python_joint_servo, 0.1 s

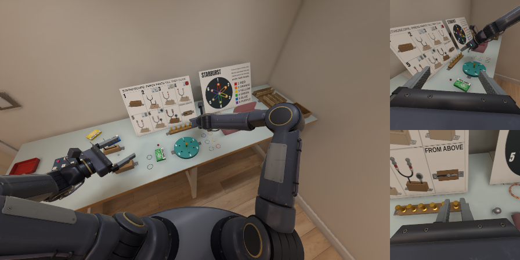R joints 3 56 29 89 65 -26 80, 664 -6 74, 71 28 -65, 37 -93 0, 22. L joints 58 3 2 131 73 71 24, 367 300 204, 77 -59 -24, -63 -77 -12, 110. Torso joints 511. Base. Camera 51 0 673, 66 0 -75, -1 -100 0
right.servo_j([0.055, 0.986, 0.507, 1.557, 1.133, -0.460, 1.394])
right.gripper.move(0.022)
left.servo_j([1.020, 0.048, 0.036, 2.290, 1.268, 1.246, 0.428])
left.gripper.move(0.110)
torso.move(0.511)
base.move(0.000, 0.000, 0.000)

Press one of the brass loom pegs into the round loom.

right.servo_j([0.059, 1.015, 0.506, 1.531, 1.114, -0.452, 1.402])
